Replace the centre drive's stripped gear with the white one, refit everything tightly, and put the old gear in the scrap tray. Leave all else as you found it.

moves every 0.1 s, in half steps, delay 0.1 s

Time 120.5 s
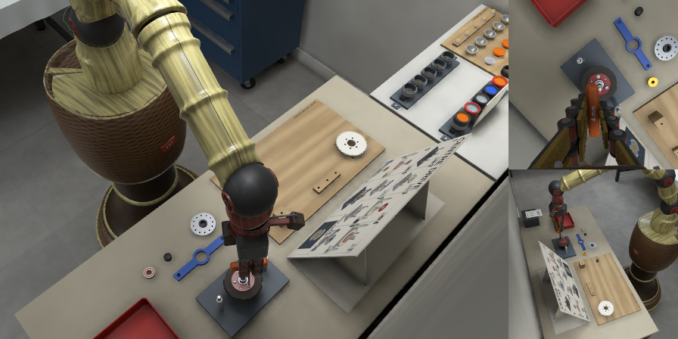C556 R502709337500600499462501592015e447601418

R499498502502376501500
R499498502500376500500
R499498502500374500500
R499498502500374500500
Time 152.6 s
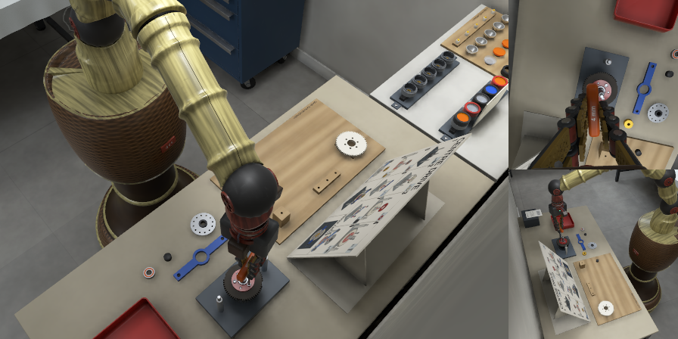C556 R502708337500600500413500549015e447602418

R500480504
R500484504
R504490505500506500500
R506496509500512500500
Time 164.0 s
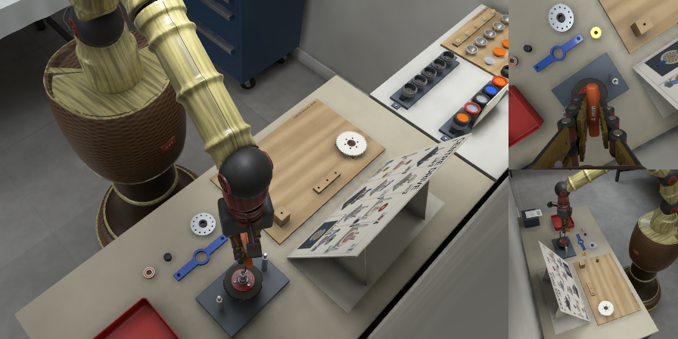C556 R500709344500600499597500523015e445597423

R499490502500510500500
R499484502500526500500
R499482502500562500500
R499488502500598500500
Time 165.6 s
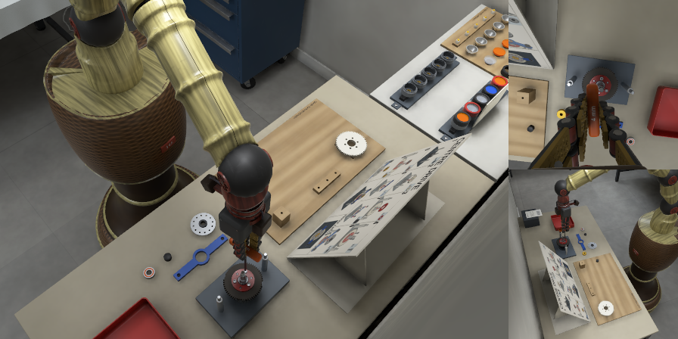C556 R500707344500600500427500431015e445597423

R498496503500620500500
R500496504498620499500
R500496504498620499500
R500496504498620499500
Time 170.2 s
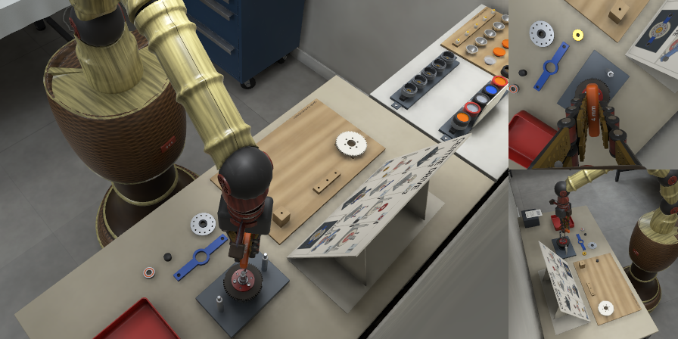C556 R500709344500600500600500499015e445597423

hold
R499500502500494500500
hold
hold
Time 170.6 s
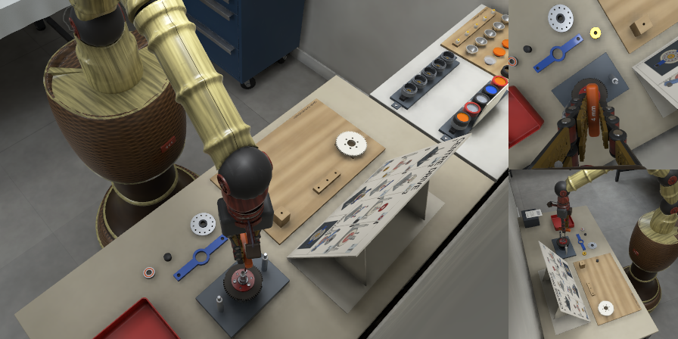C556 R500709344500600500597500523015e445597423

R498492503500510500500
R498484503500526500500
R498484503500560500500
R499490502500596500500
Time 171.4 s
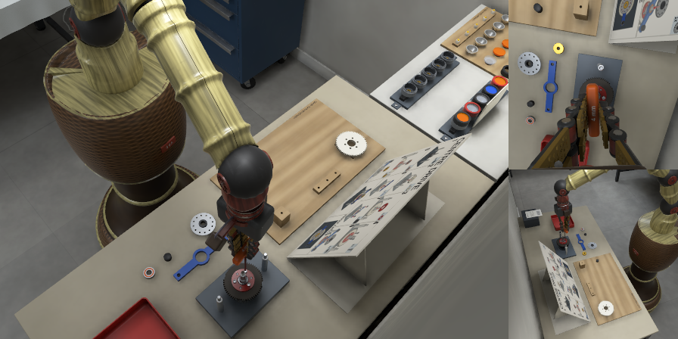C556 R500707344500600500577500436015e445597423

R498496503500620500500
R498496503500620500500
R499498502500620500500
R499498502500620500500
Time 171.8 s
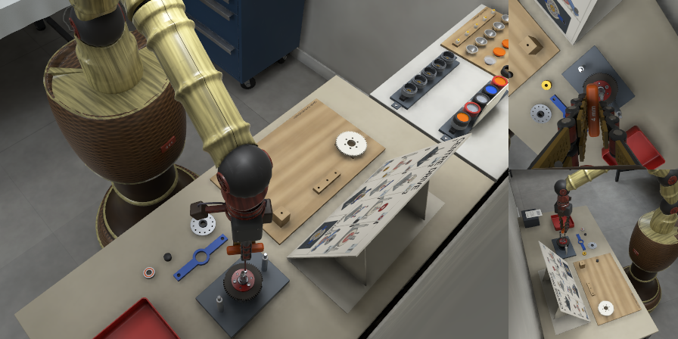C556 R500707344500600500503500400015e445597423

R498496503500618500500
R498496503498618499500
R498496503498620499500
R498496503498620499500
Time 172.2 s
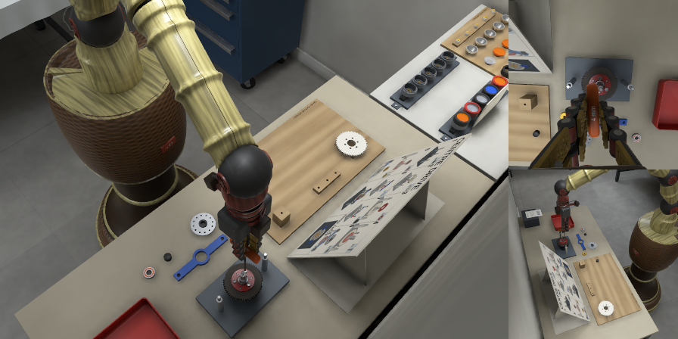C556 R500707344500600500427500431015e445597423

R498496503501620498500
R500498504501620498500
R501498503500620500500
R501496503498620499500
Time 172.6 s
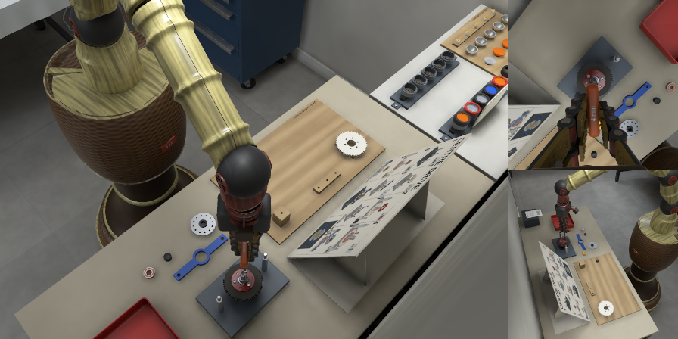C556 R500708344500600500400500510015e445597423

R500496504498620499500
R500496504498618499500
R498498503500618500500
R499498502500620500500
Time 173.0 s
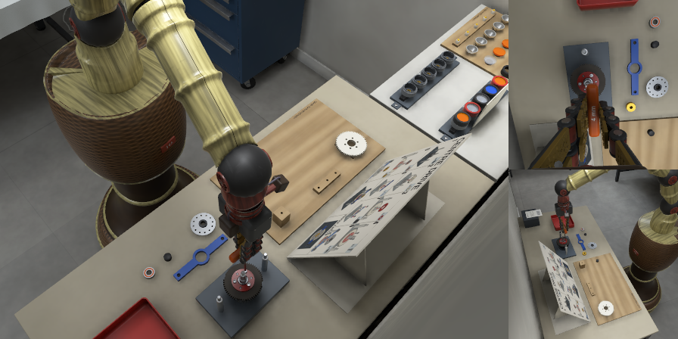C556 R500708345500600500450500586015e445597424

R501496503498620499500
R501496503498614499500
R500496504498590499500
R499500502500560500500
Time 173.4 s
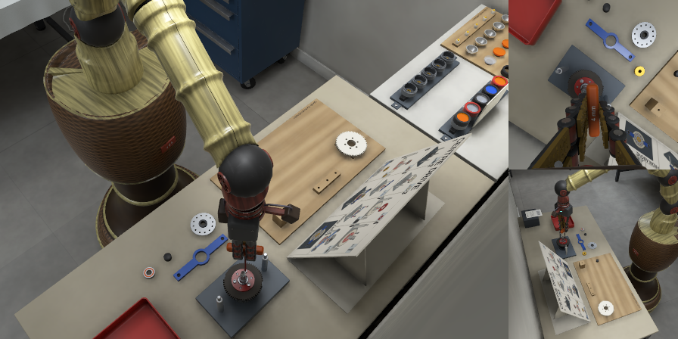C556 R500708345500600500524500597015e445597424

R499502502500530500500
R499506502500512500500
hold
R498500503
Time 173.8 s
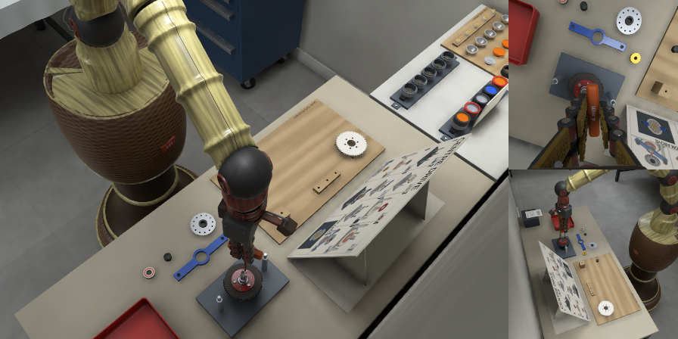C556 R500709344500600500538500593015e445597423

hold
hold
R498500503500450500500
R498500503500400500500
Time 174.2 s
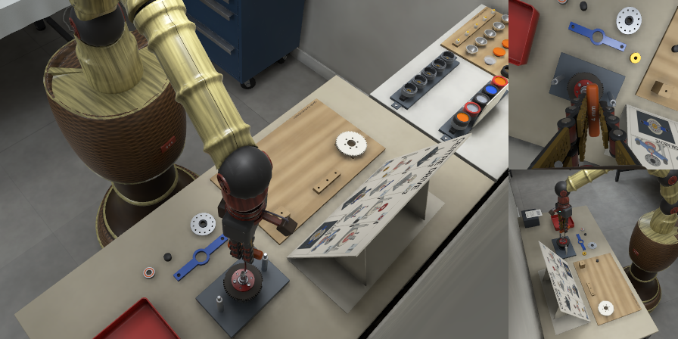C556 R500709345500600500536500593015e445597423

R498500503500374500500
R498500503499374502500
R498500503499374502500
R499500502502372501500
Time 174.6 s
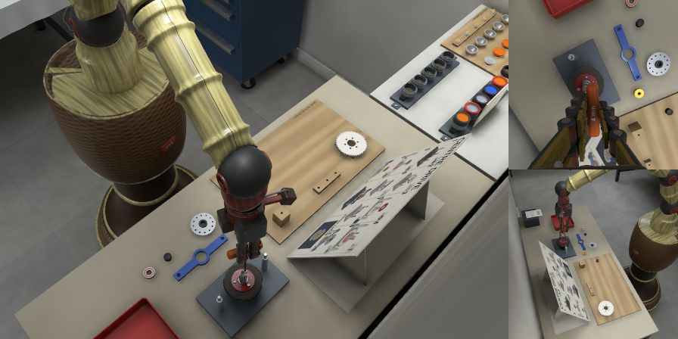C556 R500709345500600499453501588015e445597423

R497500501502372501500
R497500501500372500500
R498500503500374500500
R499500502499374502500
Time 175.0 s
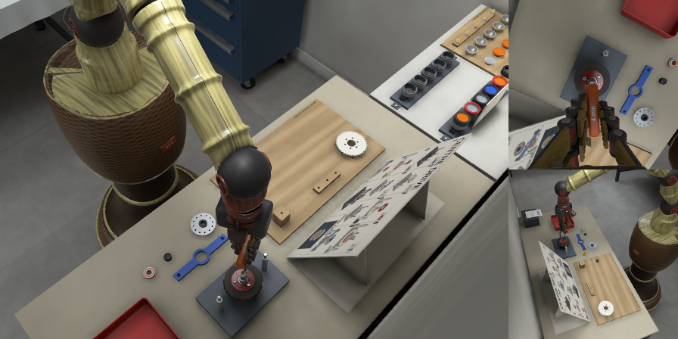C556 R500709344500600500400500508015e445597423

R499500502499372502500
R499500502500372500500
R499500502500372500500
R499500502500374500500
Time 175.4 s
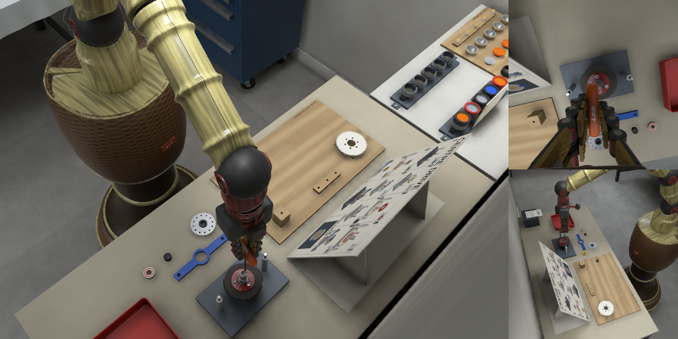C556 R500709344500600500423500436015e445597423

R501500503499374502500
R501500503499372502500
R501500503499372502500
R499500502500372500500
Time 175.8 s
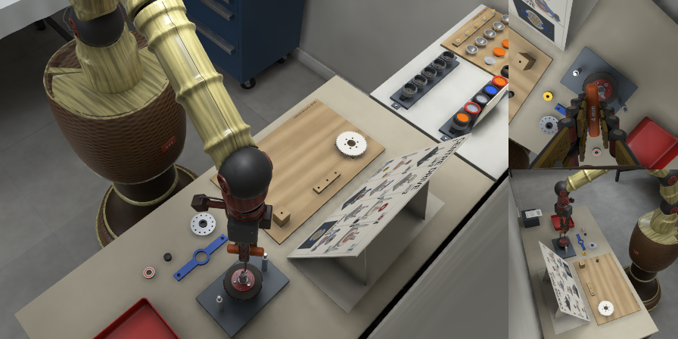C556 R500709344500600500501500400015e445597423

R499500502500374500500
R500500504500374500500
R500500504499372502500
R500500504499372502500
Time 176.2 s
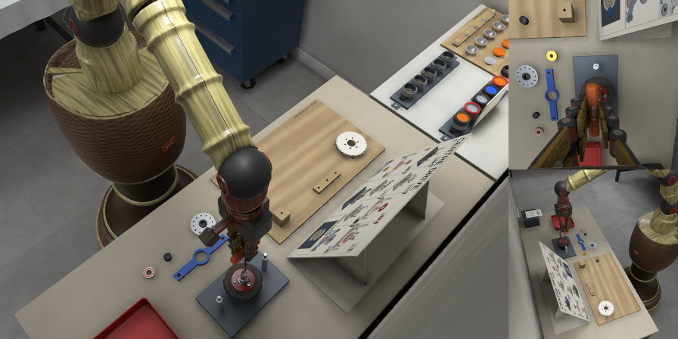C556 R500709344500600500585500447015e445597423

R500500504500372500500
R498500503500382500500
R498500503500422500500
hold
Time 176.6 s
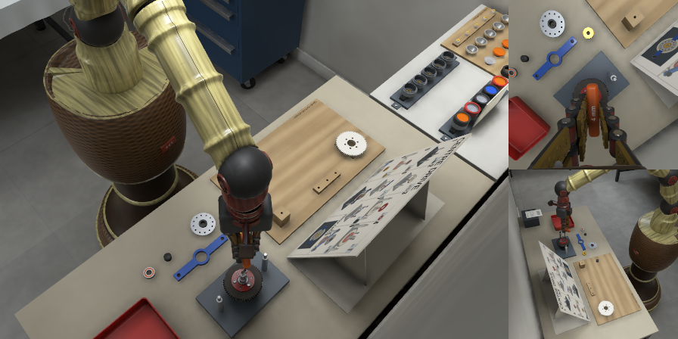C556 R500709344500600500599500516015e445597423

hold
R501500503500498500500
hold
hold
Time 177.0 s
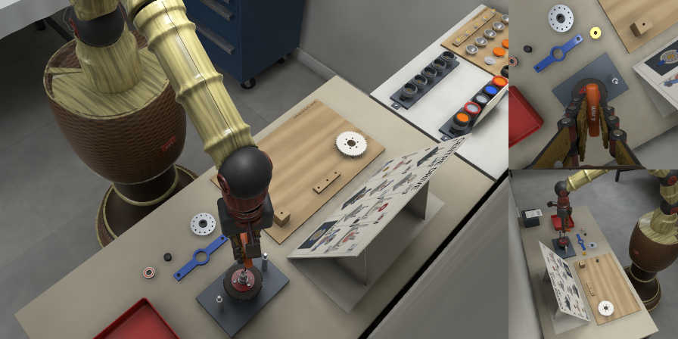C556 R500709344500600500597500523015e445597423

R498492503500510500500
R498484503500526500500
R498484503500562500500
R499488502500596500500
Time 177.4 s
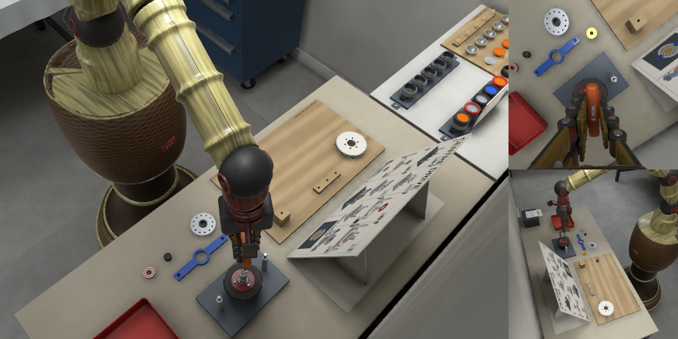C556 R500707344500600500599500510015e445597423

R499496502500614500500
R499498502498618499500
R498498503498620499500
R498496503498620499500
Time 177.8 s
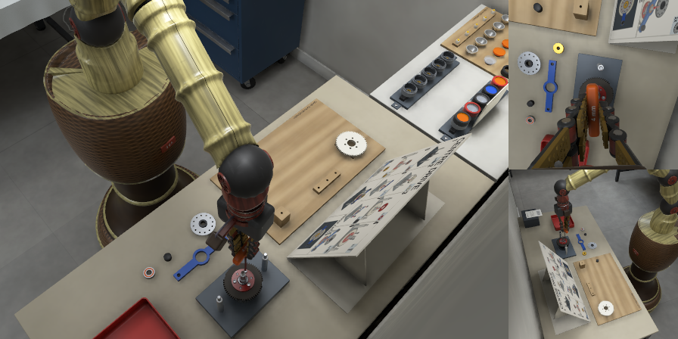C556 R500707344500600500577500436015e445597423

R499494502500620500500
R499496502500618500500
R499498502500618500500
R498498503499620497500
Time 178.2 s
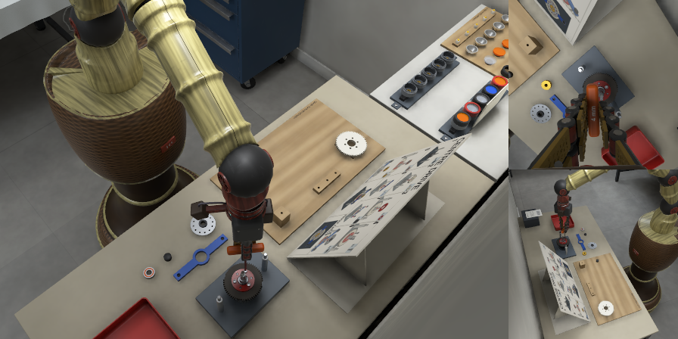C556 R500707344500600500503500400015e445597423

R498496503499620497500
R498496503500620500500
R498496503500620500500
R498498503500620500500
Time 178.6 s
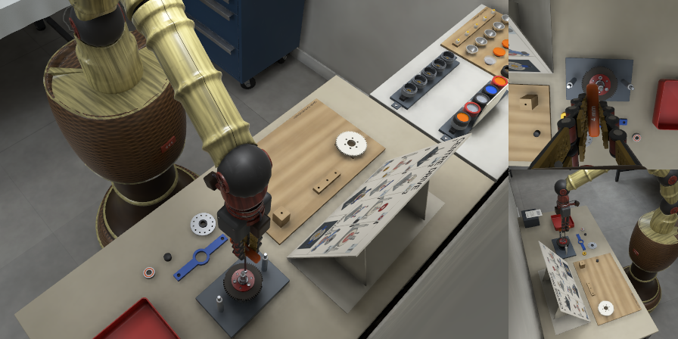C556 R500707344500600500427500432015e445596424

R498496503498620499500
R498496503498620499500
R500496504499618497500
R500498504501618498500
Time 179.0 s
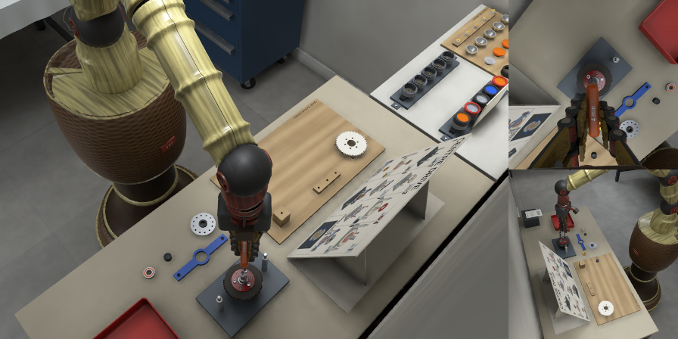C556 R500707345500600500402500520015e445596424

R501498503500620500500
R501496503500620500500
R501496503498620499500
R498496503498620499500
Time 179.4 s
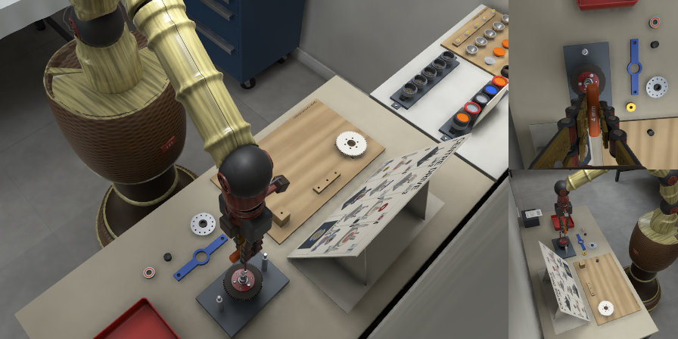C556 R500707345500600500441500581015e445597424

R498496503498620499500
R501496503500614500500
R501498503500590500500
R501500503500560500500
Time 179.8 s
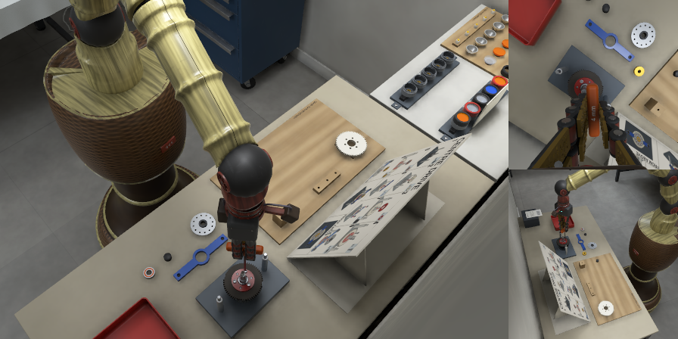C556 R500707345500600500518500598015e445597424

R499502502498530499500
R498504503
R498504503500502500500
hold
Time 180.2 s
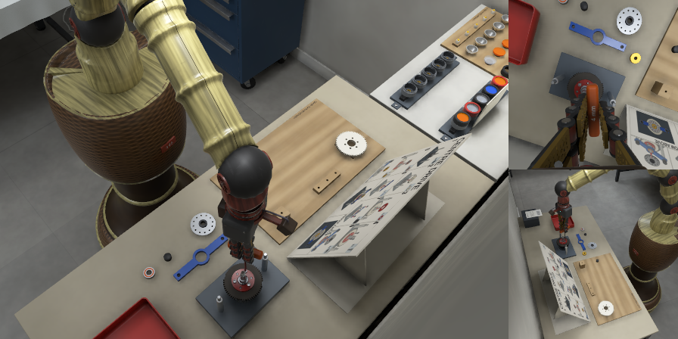C556 R500709345500600500537500593015e445597423

hold
hold
R498500503500450500500
R498500503500402500500
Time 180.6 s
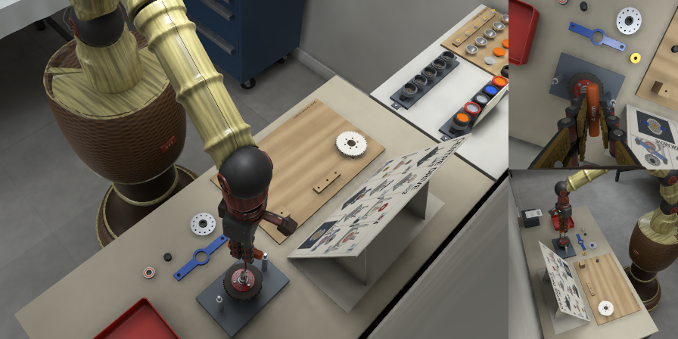C556 R500709345500600500535500594015e445597423

R498500503500376500500
R498500503500374500500
R498500503500372500500
R499500502501372503500
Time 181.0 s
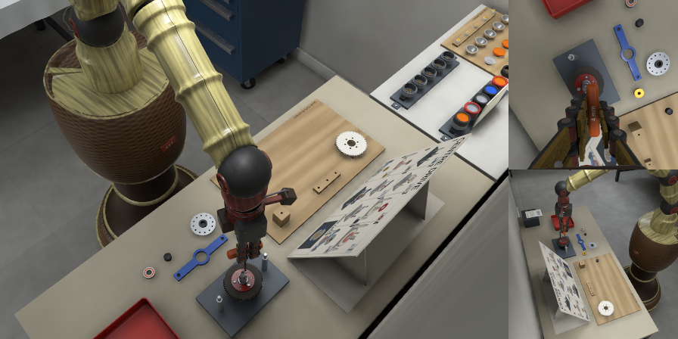C556 R500708345500600500453500588015e445597423

R499500502501372503500
R499500502500372500500
R496500502500374500500
R497500501500374500500
